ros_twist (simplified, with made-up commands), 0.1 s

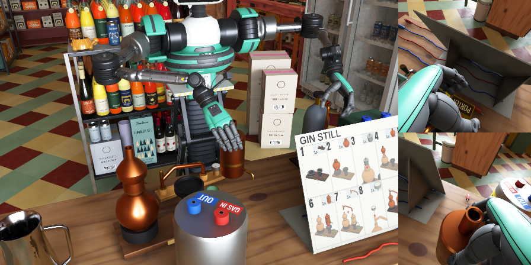R 519 -53 277, -1 35 -94, 100 3 0, 79, tips 15 2 126, 21 99 126, 4 94 126, -13 93 121, -28 95 107. L 505 338 316, 27 -62 -74, -70 -65 29, 60, tips 15 -9 124, 21 -84 126, 4 -84 126, -12 -84 122, -28 -86 109. Base. Camera 1425 -421 811, -85 24 -46, 29 96 -3

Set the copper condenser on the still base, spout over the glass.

right_twist: {linear: {x: 0.007, y: -0.117, z: 0.051}, angular: {x: 0.00, y: 0.00, z: 0.66}}
right_gripper: {position: 0.065}
right_thumb: {thumb_x: 0.000, thumb_y: 0.000, thumb_z: 0.000}
right_index: {index_x: 0.000, index_y: 0.000, index_z: 0.000}
right_middle: {middle_x: 0.000, middle_y: 0.000, middle_z: 0.000}
right_ring: {ring_x: 0.000, ring_y: 0.000, ring_z: 0.000}
right_little: {little_x: 0.000, little_y: 0.000, little_z: 0.000}
left_twist: {linear: {x: 0.000, y: 0.000, z: 0.000}, angular: {x: 0.00, y: 0.00, z: 0.00}}
left_gripper: {position: 0.060}
left_thumb: {thumb_x: 0.000, thumb_y: 0.000, thumb_z: 0.000}
left_index: {index_x: 0.000, index_y: 0.000, index_z: 0.000}
left_middle: {middle_x: 0.000, middle_y: 0.000, middle_z: 0.000}
left_ring: {ring_x: 0.000, ring_y: 0.000, ring_z: 0.000}
left_little: {little_x: 0.000, little_y: 0.000, little_z: 0.000}
cmd_vel: {linear: {x: 0.000, y: 0.000}, angular: {z: 0.00}}
